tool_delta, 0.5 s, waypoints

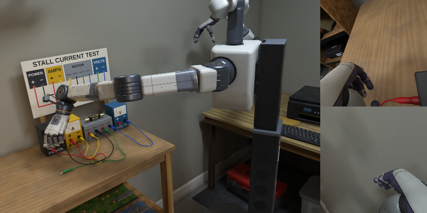R 261 243 1768, 0 100 0, -90 0 44, 96, tips 15 -12 123, 21 106 124, 4 106 125, -13 107 122, -28 104 102. L -463 538 1034, -5 99 10, 34 -8 94, 11, tips 17 -29 106, 17 -66 108, 6 -43 73, -10 -42 63, -22 -40 56. Base. Camera 614, -2 35 94, 100 6 0

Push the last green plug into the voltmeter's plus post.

R500500500 L425453500512505445499t500500500i500500500m500500500r500501502l501500503
